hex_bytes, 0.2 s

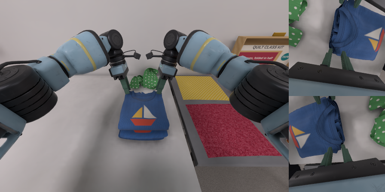R 68 309 414, -25 95 -20, -1 20 98, 29. L -79 309 414, 24 95 -20, 0 -21 -98, 28. Base. Head 0 40. Camera 1177, 0 64 77, 100 0 0

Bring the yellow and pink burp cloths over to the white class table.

84F7C96FB70C7F67C1BD783B82A6F38F87FC838BDB800800800800800
